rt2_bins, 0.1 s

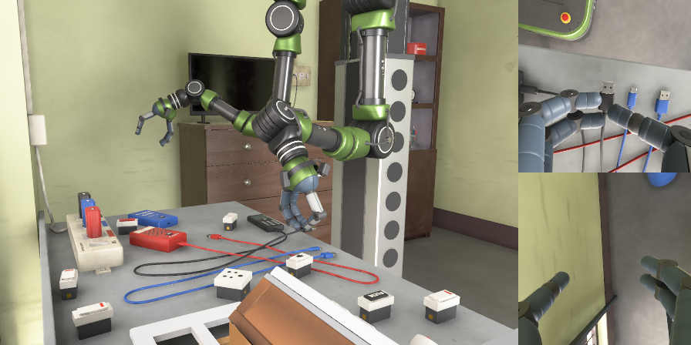R 504 -488 900, 43 -27 -86, -90 -9 -42, 82, tips 0 -50 146, 12 49 147, -12 49 147. L 353 368 754, -12 -1 -99, -12 99 0, 4, tips 0 12 128, 12 -12 131, -12 -6 130. Base. Camera 782 1070 1003, -42 -90 -16, -91 42 0

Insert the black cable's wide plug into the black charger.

0 128 128 128 128 128 128 89 128 128 128 128 128 128 128 128 128 130 127 130 128 126 128 255 128 128 128 128 128 128 128 129 128 128 128 128
